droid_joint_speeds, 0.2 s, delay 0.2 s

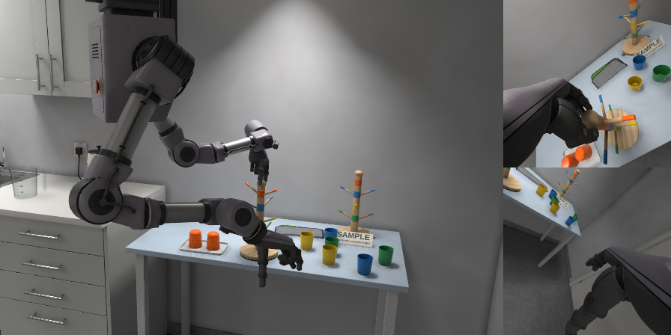R joints -37 13 121 2 -37 -5, 302 -328 1044, 17 -17 -97, 97 22 13, 96, tips 15 -12 123, 26 105 124, 5 106 125, -11 40 66, -27 37 59. L joints 26 -2 76 -21 -85 49, 573 303 1113, -13 -16 -98, -63 -75 20, 32, tips 15 -24 124, 23 -71 125, 5 -70 125, -11 -40 64, -27 -38 58. Torso joints 746. Base. Camera -251 -1255 1568, 44 87 -22, 90 -44 3

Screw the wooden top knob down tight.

[0.00, 0.00, 0.00, 0.00, 0.00, 0.00, 0.00, 0.000, 0.000, 0.000, 0.000, 0.000, 0.000, 0.000, 0.000, 0.000, 0.000, 0.000, 0.000, 0.000, 0.000, 0.000, 0.04, 0.31, 0.09, 1.24, -0.04, -2.17, 0.83, -0.001, -0.006, 0.003, 0.000, 0.000, 0.000, 0.000, 0.007, -0.002, 0.000, 0.000, -0.007, 0.000, 0.000, -0.006, 0.000, 0.000, 0.000, 0.00]
